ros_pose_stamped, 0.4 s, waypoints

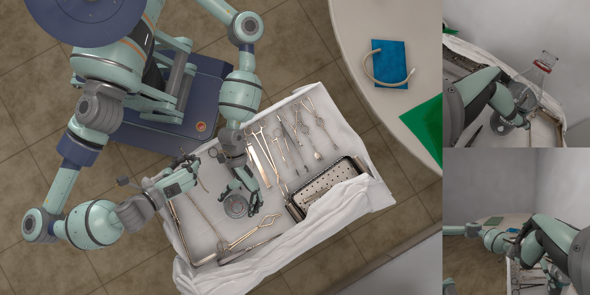R 315 -282 337, 0 67 -74, 89 34 31, 0, tips 17 40 105, 19 52 107, 7 44 65, -10 42 58. L 483 -380 123, -16 -85 -51, -98 18 0, 90, tips 15 5 125, 20 -97 127, 4 -103 125, -12 -101 121. Camera 421 -332 1525, -2 8 -100, 97 26 0
right_pose: {position: {x: 0.3151, y: -0.2819, z: 0.3366}, orientation: {x: -0.482, y: -0.798, z: -0.310, w: 0.187}}
right_gripper: {position: 0.0000}
right_thumb: {thumb_x: 0.0169, thumb_y: 0.0401, thumb_z: 0.1052}
right_index: {index_x: 0.0192, index_y: 0.0518, index_z: 0.1072}
right_middle: {middle_x: 0.0066, middle_y: 0.0445, middle_z: 0.0654}
right_ring: {ring_x: -0.0100, ring_y: 0.0424, ring_z: 0.0581}
left_pose: {position: {x: 0.4825, y: -0.3797, z: 0.1230}, orientation: {x: 0.555, y: -0.668, z: 0.317, w: 0.381}}
left_gripper: {position: 0.0900}
left_thumb: {thumb_x: 0.0153, thumb_y: 0.0051, thumb_z: 0.1247}
left_index: {index_x: 0.0205, index_y: -0.0971, index_z: 0.1268}
left_middle: {middle_x: 0.0043, middle_y: -0.1026, middle_z: 0.1254}
left_ring: {ring_x: -0.0121, ring_y: -0.1006, ring_z: 0.1213}

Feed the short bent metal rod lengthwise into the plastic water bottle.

right_pose: {position: {x: 0.3368, y: -0.2953, z: 0.3929}, orientation: {x: -0.540, y: -0.697, z: -0.404, w: 0.241}}
right_thumb: {thumb_x: 0.0208, thumb_y: 0.0542, thumb_z: 0.0972}
right_index: {index_x: 0.0234, index_y: 0.0369, index_z: 0.0953}
right_middle: {middle_x: 0.0066, middle_y: 0.0440, middle_z: 0.0657}
right_ring: {ring_x: -0.0100, ring_y: 0.0421, ring_z: 0.0582}
left_pose: {position: {x: 0.4827, y: -0.3800, z: 0.1226}, orientation: {x: 0.555, y: -0.668, z: 0.318, w: 0.380}}
left_gripper: {position: 0.0709}
left_thumb: {thumb_x: 0.0154, thumb_y: -0.0051, thumb_z: 0.1245}
left_index: {index_x: 0.0211, index_y: -0.0906, index_z: 0.1250}
left_middle: {middle_x: 0.0044, middle_y: -0.0893, middle_z: 0.1252}
left_ring: {ring_x: -0.0121, ring_y: -0.0898, ring_z: 0.1213}
